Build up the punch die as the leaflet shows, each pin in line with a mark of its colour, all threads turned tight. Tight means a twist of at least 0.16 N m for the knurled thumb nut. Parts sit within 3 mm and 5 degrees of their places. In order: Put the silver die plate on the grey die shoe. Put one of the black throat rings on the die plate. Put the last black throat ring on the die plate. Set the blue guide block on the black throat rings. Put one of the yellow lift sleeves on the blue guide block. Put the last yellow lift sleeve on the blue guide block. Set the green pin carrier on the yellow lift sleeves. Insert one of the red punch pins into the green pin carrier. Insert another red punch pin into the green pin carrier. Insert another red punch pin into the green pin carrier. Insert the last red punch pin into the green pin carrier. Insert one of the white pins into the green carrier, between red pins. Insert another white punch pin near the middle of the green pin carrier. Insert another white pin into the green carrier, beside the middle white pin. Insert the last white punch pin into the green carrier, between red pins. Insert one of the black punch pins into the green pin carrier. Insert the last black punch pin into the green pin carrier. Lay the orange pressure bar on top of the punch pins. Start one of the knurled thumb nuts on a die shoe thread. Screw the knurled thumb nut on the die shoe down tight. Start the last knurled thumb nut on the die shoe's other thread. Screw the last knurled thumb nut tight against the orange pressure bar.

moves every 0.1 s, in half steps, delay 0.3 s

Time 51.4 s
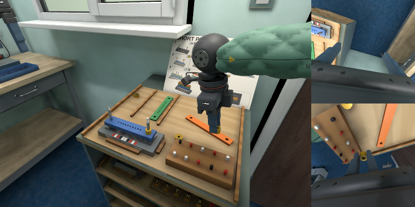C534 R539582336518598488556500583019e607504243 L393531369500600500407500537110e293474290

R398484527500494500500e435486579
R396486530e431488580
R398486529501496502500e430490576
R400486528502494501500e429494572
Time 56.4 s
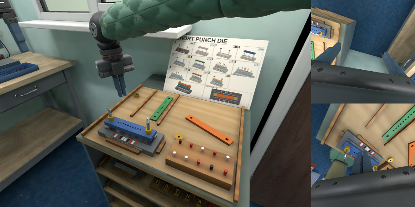C534 R470574371509599490590496544004e554491291 L393531369500600500407500537110e293474290

R558526536504538501500e509518508
R554524535504538501500
R555526534507536502500
R556524536507536502500
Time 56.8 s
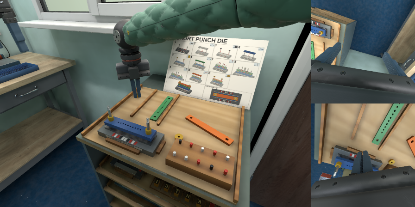C534 R482581379505600492599496516004e559494289 L393531369500600500407500537110e293474290

R558526536507538502500
R554526535507536502500
R551532533506538500500
R544538529506536500500
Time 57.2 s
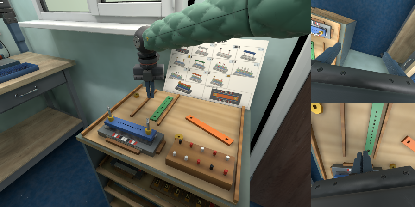C534 R494587388502600495599498487004e563498289 L393531369500600500407500537110e293474290

R527538515504526501500
R514534504502518501500e494522514
R504518501
R501502498502502499500
